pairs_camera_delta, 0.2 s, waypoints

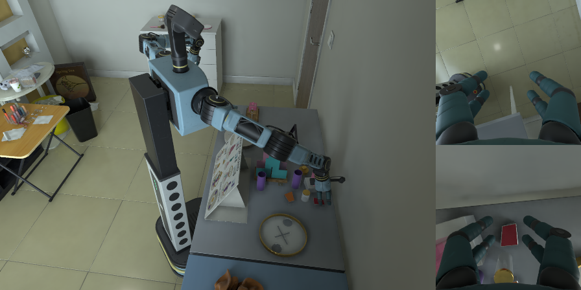R 489 239 1362, 30 75 59, -23 65 -72, 48, tips 19 -32 131, 19 32 131, -19 32 131, -19 -31 131. L -180 -485 1919, -26 62 74, 46 -60 66, 67, tips 19 42 131, 19 -42 131, -19 -41 131, -19 42 131. Base. Camera 1926, -3 -75 -66

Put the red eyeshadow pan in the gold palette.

R: position x=+0 y=+12 z=+9 grip=-9 thumb thumb_x=+0 thumb_y=+5 thumb_z=+0 index index_x=+0 index_y=-5 index_z=+0 middle middle_x=+0 middle_y=-5 middle_z=+0 ring ring_x=+0 ring_y=+5 ring_z=+0 | L: position x=+0 y=+0 z=+0 rotation rx=-0.1 ry=+0.0 rz=+0.0 grip=-1 thumb thumb_x=+0 thumb_y=+0 thumb_z=+0 index index_x=+0 index_y=+0 index_z=+0 middle middle_x=+0 middle_y=+0 middle_z=+0 ring ring_x=+0 ring_y=+0 ring_z=+0 | base forward=+0 left=+0 turn_left=+0.0
